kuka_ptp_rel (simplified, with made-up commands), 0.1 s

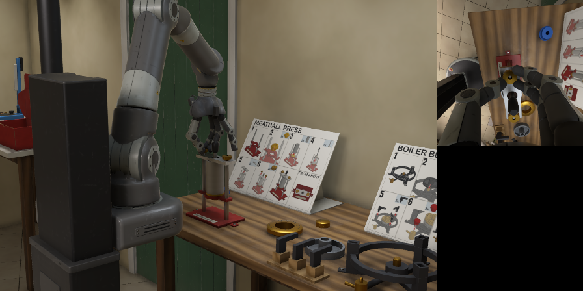R joints -34 20 -3 100 -13 66 17, 521 302 237, 4 8 -100, 99 -10 3, 12, tips 0 -19 174, 30 13 177, 0 16 176, -30 93 177. Torso joints 718. Base. Camera -641 -1216 654, 61 76 -21, 78 -62 0

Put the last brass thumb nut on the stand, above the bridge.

GRIP(0.6)
SET_thumb({thumb_x 0.0, thumb_y -8.1, thumb_z 3.0})
SET_index({index_x 0.0, index_y 8.1, index_z 4.0})
SET_middle({middle_x 0.0, middle_y 6.1, middle_z 2.0})
SET_ring({ring_x 0.0, ring_y 2.1, ring_z 0.3})
